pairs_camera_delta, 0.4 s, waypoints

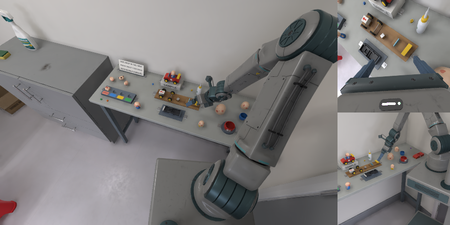R 160 -56 866, -37 18 91, 90 -20 40, 110. Base. Camera 789, 0 -54 -84

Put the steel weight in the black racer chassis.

position x=-49 y=-52 z=+33 rotation rx=-4.8 ry=+22.6 rz=+15.6 | base forward=+0 left=+0 turn_left=+0.0
